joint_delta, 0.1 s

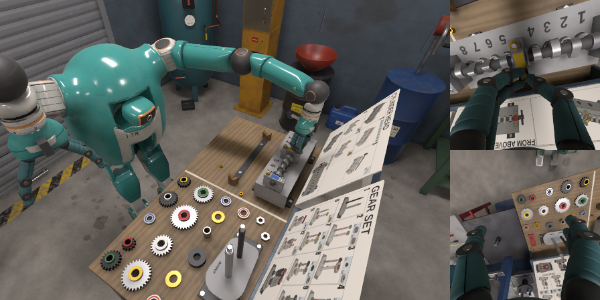R joints 126 85 -84 96 -62 107 131, 418 -319 1205, 0 0 -100, 0 100 0, 126, tips 0 -75 146, 12 74 147, -12 74 147. L joints 99 48 -86 33 -75 88 90, 640 350 978, 0 -2 -100, 9 100 -2, 1, tips 0 10 145, 12 -8 146, -12 -8 146. Torso joints 471. Base. Camera 901 -341 1629, -49 53 -70, 73 69 1

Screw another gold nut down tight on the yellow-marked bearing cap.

R501501500500500500500500 L498485511472489512193499t500492497i500506498m500505498 B500500500
